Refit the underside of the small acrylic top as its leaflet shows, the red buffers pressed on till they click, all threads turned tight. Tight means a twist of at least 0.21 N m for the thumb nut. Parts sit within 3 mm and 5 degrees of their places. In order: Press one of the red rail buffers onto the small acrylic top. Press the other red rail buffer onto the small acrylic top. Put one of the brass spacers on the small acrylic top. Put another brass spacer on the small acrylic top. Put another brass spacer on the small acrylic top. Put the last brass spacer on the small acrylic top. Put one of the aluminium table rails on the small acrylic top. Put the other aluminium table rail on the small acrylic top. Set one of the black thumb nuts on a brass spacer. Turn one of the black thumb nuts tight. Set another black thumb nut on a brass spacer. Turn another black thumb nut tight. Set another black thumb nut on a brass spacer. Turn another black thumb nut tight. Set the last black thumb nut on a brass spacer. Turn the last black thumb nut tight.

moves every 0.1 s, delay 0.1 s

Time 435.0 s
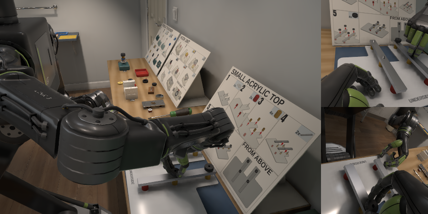C528 R509619378500600499436501577018t516530624i523563624m506565624r490540561l479540555e476550320 L475626415517570431402501478020t515471624i524436625m507436625r490460567l479461560e386621488

R501499500501553500500t501523492i499490497m500489496l501501498e469492468
R501499500501551500500t501520493i498491497m500489496r500501497l500501498 Lm499495503
R501499500500544500500t500517494i498491497m500491496l500500498
R501499500500536500500t500516495i498492497r500501498l500501498
R501499500500532500500t500515495l500501499 L500506501
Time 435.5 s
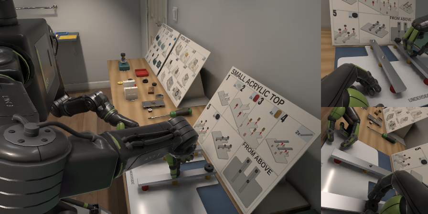C528 R509619379500600499521501598019t515531624i524563625m506567625r490541557l479541552e461546304 L474626415517570431402501478020t515471624i524436625m507435625r490460567l479461560e386622488

R501499499500531500500t501517494i499491497m499489496r500501499
R501499499500530500500t502520494i498490497m499488496r500502499 Lm498496503
R502499499499530500500t502521493i498489497m499487495
R502499499499530500500m500487495
R502500499499533500500
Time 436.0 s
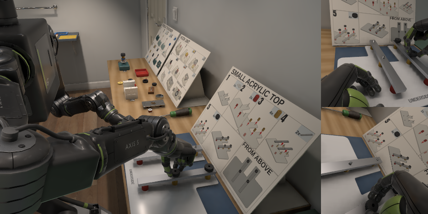C528 R509619380499600500570501571019t515531624i524564625m505567625r490543556l478542551e456546301 L475626415517570431402502478020t515471624i524436625m506435626r490460567l479461560e386622488

R502500499499536500500t501519493 Lm499496502
R502499499499539500500
R502500499499545500500t500518494i498490497m500488496
R502500499499551500500 Lm500496502
R501500499500553501500t500518494m499489496e535511535
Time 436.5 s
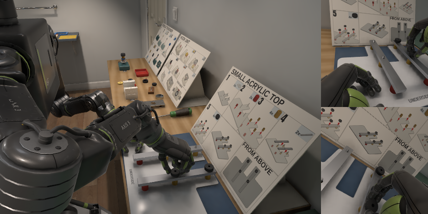C528 R509619380499600501600501505019t516531624i524564625m507566625r490543556l478542551e462550306 L475626415517570431402502478020t515471624i524436625m506435625r490460567l479461560e386622488

R501500499500554501500t500517494
R500501499499554501500i499491497m499490496
R499501498499554502500i499492497e526512540
R498501499500554502500m500491497e524497538
R498501499499550502500t500519494e521486534
